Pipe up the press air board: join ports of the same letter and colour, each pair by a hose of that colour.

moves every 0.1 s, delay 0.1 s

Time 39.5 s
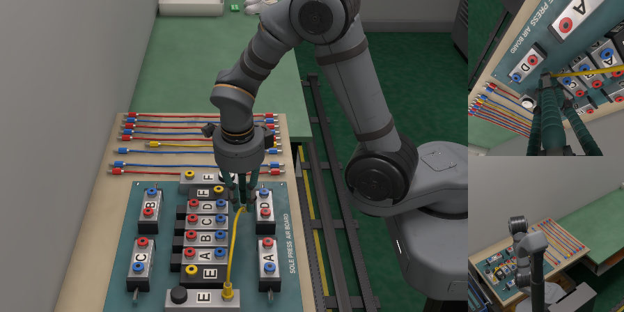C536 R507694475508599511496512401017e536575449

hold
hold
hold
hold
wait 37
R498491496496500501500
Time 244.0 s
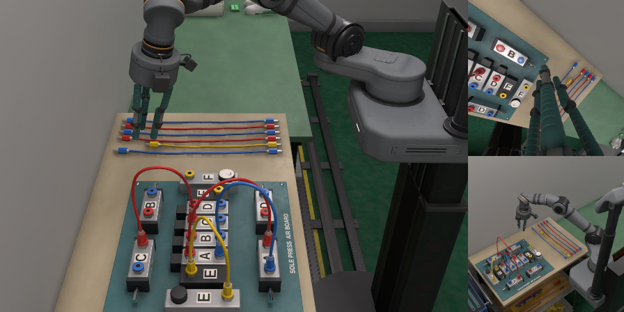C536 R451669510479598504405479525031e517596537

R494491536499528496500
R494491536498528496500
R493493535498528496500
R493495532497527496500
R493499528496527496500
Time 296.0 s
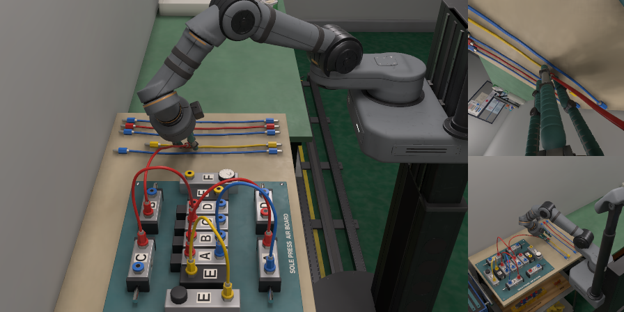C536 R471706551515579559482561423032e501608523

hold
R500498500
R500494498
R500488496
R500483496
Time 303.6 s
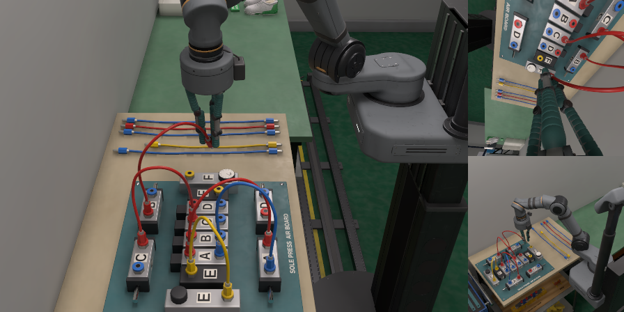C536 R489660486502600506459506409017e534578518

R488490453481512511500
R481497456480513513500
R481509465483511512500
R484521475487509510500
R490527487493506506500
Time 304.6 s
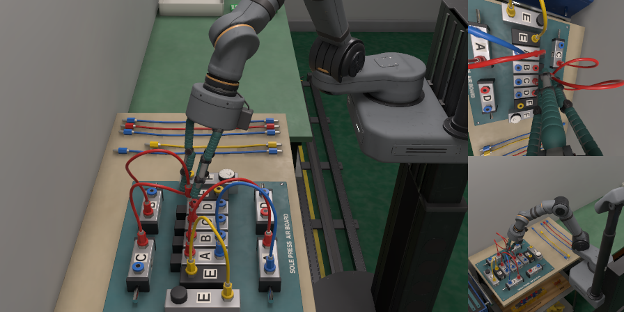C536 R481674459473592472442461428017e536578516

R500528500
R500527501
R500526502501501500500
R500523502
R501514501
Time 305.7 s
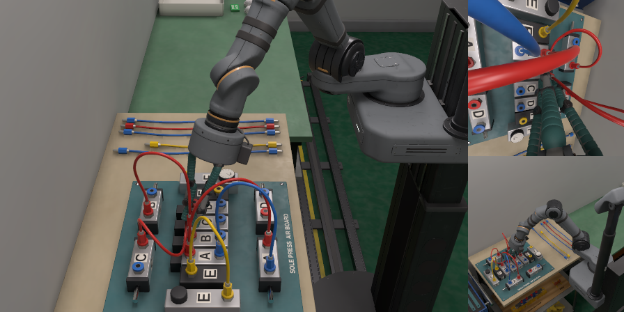C536 R481690459473592473442461428017e532583511

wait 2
R499505500
R499508500
R499509500
R500509500
R501509501
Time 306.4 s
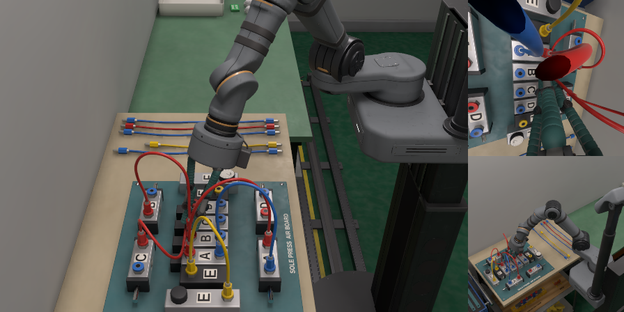C536 R480693459473592473442461428017e530584510

R501509501
R500509501
R500507501501500498500
hold
hold
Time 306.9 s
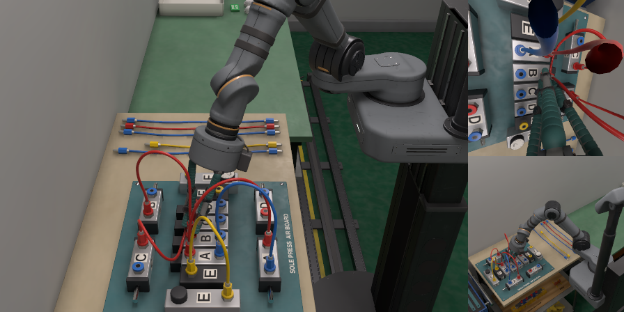C536 R481695459473592472442461428017e529585509

hold
hold
hold
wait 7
R501512502502500498500
R502519503503500497500
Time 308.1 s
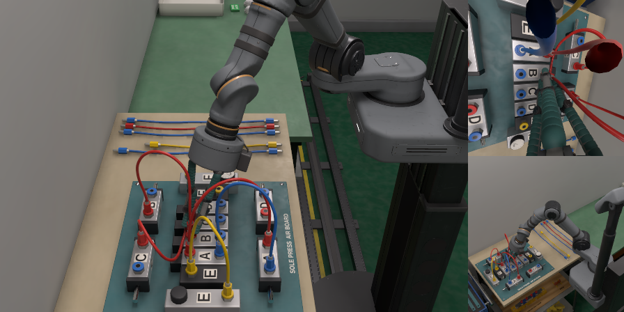C536 R481695459473592472442461428017e529585509

R502519503503500497500
R502521503504500496500
R503521504
R503518504504501496500
hold
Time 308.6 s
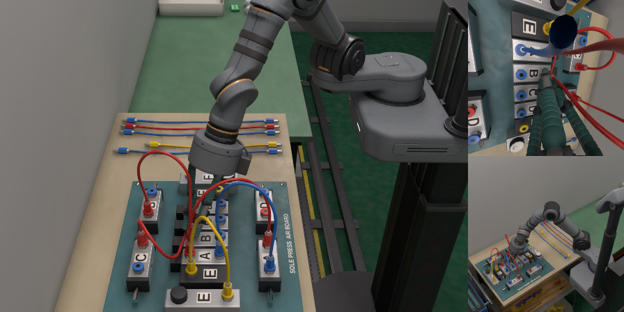C536 R481697459473592472442461428017e528586508

hold
R503519504
R503518504
R502511502502500497500
R500504501500500499500
R500500500499500500500
R499497500
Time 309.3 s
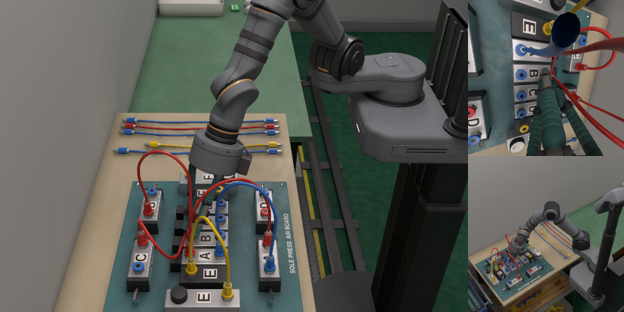C536 R481697459472592472442461428017e529586508

R499496499
hold
R499496499499500501500
hold
hold
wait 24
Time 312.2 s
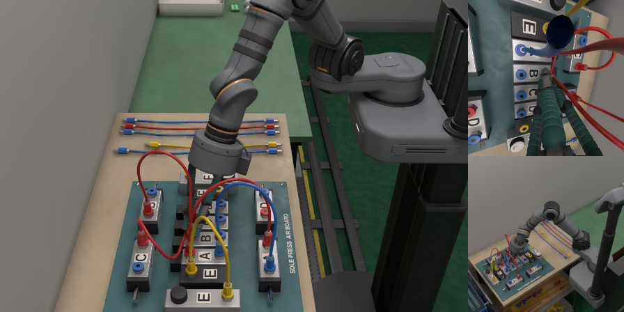C536 R481697459473592472442461428017e529586508

hold
hold
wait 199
R499497500499500501514
hold
R500497499
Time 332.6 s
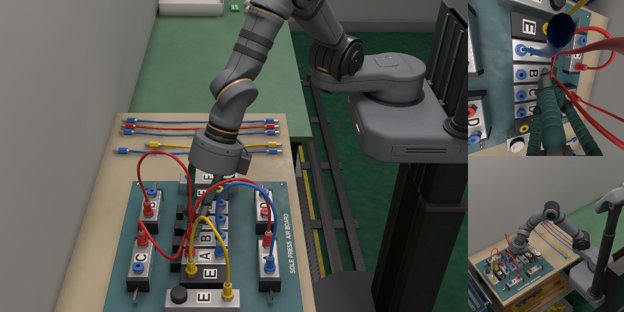C536 R480696459472592471443460428023e529585509

hold
R501501500
R504494505500502500500
R509486510500505500500
R515477514500508499500
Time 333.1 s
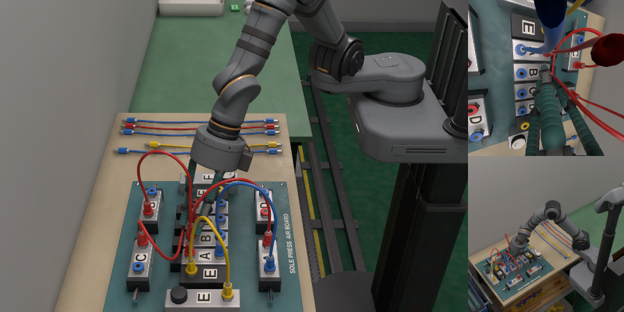C536 R481694460471592472441460430031e530584509

R519470519500510499500
R521466523500511499500
R521465525501511499500
R521469529503511497500
R520476531505510494500
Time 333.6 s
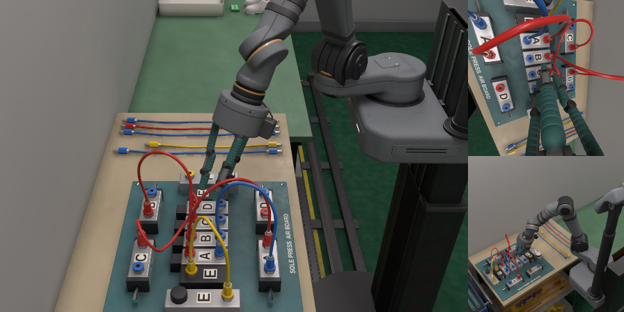C536 R492677470468592477429460442031e545573519

R519489535509506488500
R518503541514503481497
R516511544515503478500
R516513544515503477500
R516515544514505477500
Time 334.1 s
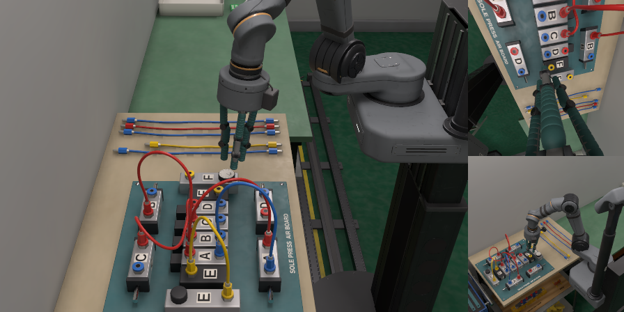C536 R502675491494600498417494445028e546572526

R516516545513508478500
R515517545512510479500
R514518544511512480500
R514519544509515480500
R514519544507517480500
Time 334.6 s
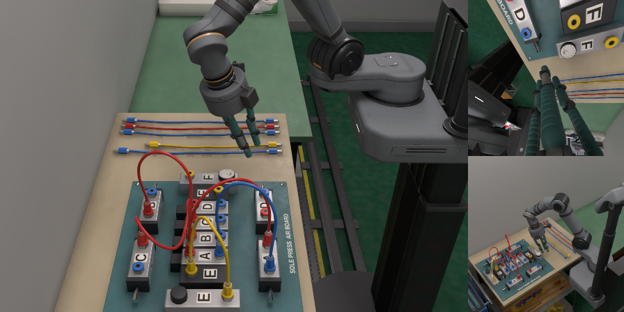C536 R511684515535592517415539464028e528579525

R513520545506517480500
R513520545505518480500
R513520544503518481500
R513521543501517481500
R512520532500514486500
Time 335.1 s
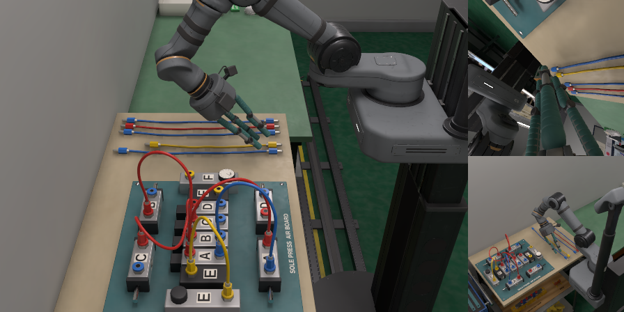C536 R518695539571570505430571495028e505596539

R510519518500511492500
R507512507501506497500
hold
hold
R499500500
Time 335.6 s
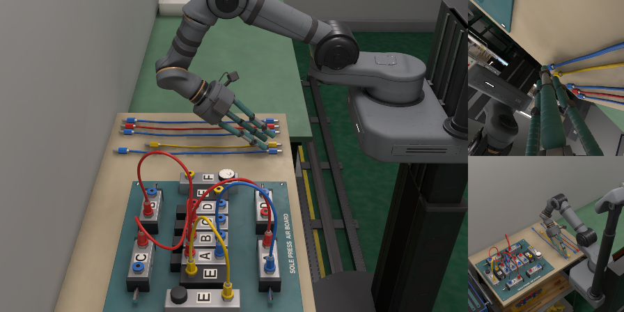C536 R522702546579561495439579504028e497607551

R499501500500500500500
hold
R501501500
R505505499500499500500
R508509498500498500500
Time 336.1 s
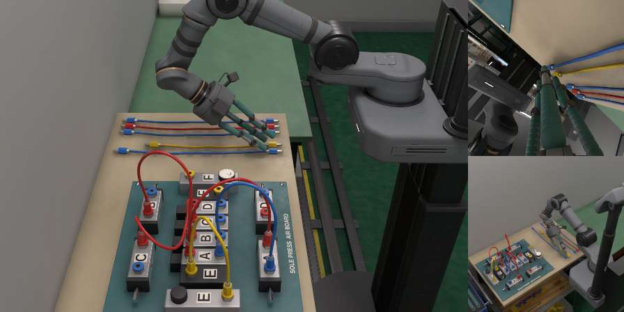C536 R523703546579561495439579504028e497608551

R509511497
R508512497500499500500
R505511499
R502509499500500501472
R500505499
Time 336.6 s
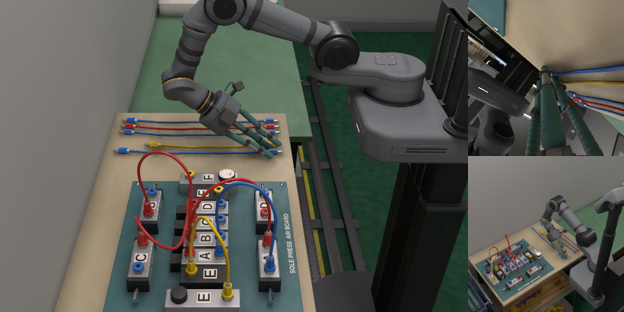C536 R526708545579561496439579503028e495610549

R500505500
hold
R501504502
R502504502
R502503502
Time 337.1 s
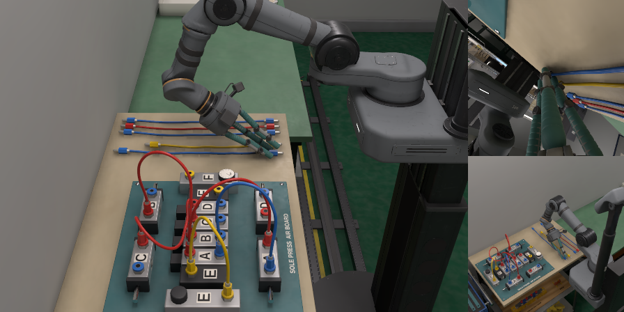C536 R526708545579561496439579503020e495611549

R501501502
R500497501
R499489499
R498482497
R498479496
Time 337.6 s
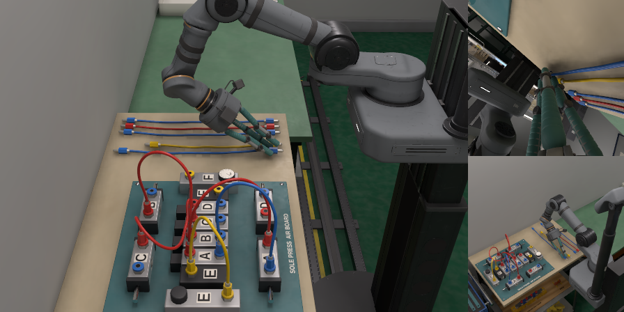C536 R526705545578562496438578503019e496609549

R499481496
R500489498
hold
hold
hold
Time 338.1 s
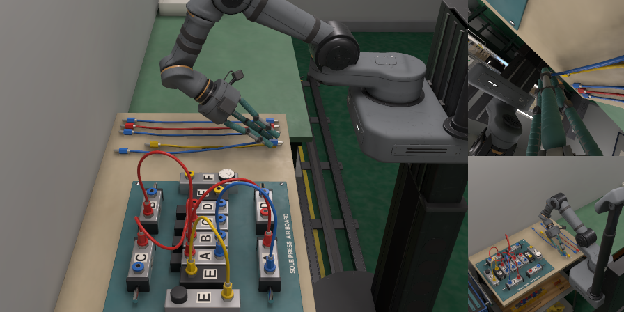C536 R525699543579562496438579503019e499604548

hold
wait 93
R499500500
Re502504506
hold
Re505504508
